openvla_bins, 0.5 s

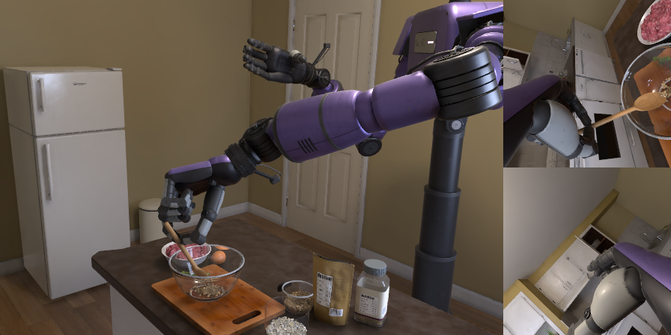R 90 -422 1713, -18 9 -98, -94 -30 14, 168, tips 26 -19 216, 37 182 218, 7 183 219, -22 184 213, -49 181 180. L -185 185 1170, -32 91 -26, 89 19 -42, 0, tips 29 -66 196, 32 -94 198, 11 -78 115, -17 -74 103, -36 -67 95. Camera 702, 2 -97 -25

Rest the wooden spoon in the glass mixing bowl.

128 128 128 128 128 128 255 128 128 128 128 128 128 128 128 128 128 128 128 128 128 128 131 155 141 156 132 116 0 128 128 128 128 128 128 128 128 128 128 128 128 128 128 128
